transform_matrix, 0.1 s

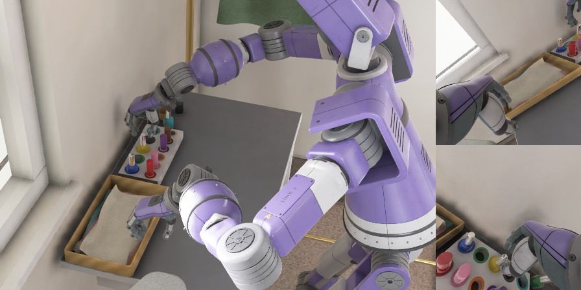R 605 -166 93, 1 0 -100, 100 0 1, 29, tips 15 25 124, 24 69 125, 6 69 126, -10 40 66. L 441 215 118, 1 -1 -100, -100 0 -1, 42, tips 15 -18 124, 21 -75 125, 4 -75 125, -12 -76 122. Base. Camera 66 1254 1281, 17 -76 -63, -97 -25 4
right matrix: 0.002 1.000 0.013 0.605 1.000 -0.002 -0.002 -0.166 -0.002 0.013 -1.000 0.093; gripper: 0.029; thumb: 0.015 0.025 0.124; index: 0.024 0.069 0.125; middle: 0.006 0.069 0.126; ring: -0.010 0.040 0.066
left matrix: 0.002 -1.000 0.006 0.441 -1.000 -0.002 -0.005 0.215 0.005 -0.006 -1.000 0.118; gripper: 0.042; thumb: 0.015 -0.018 0.124; index: 0.021 -0.075 0.125; middle: 0.004 -0.075 0.125; ring: -0.012 -0.076 0.122
base: 0.000 0.000 0.000

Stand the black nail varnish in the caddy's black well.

right matrix: 0.002 1.000 0.011 0.604 1.000 -0.002 -0.003 -0.169 -0.003 0.011 -1.000 0.108
left thumb: 0.015 -0.018 0.125; index: 0.021 -0.075 0.126; ring: -0.012 -0.075 0.122
